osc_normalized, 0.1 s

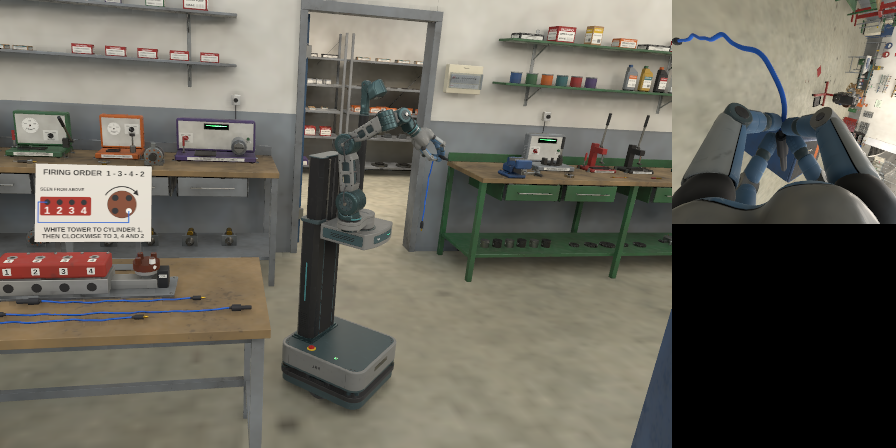R 401 62 501, 55 56 -62, 81 -20 55, 13, tips 0 -16 154, 8 0 152, 0 15 153, -24 0 157. Base. Camera 1221 -2146 870, -49 82 -30, 84 54 7

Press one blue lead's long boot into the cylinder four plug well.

[0.000, 0.000, 0.000, 0.000, 0.000, 0.000, 1.00, 0.000, 0.000, 0.000, 0.000, 0.000, 0.000, 0.000, 0.000, 0.000, 0.000, 0.000, 0.000, 0.010, 0.000, -0.003]
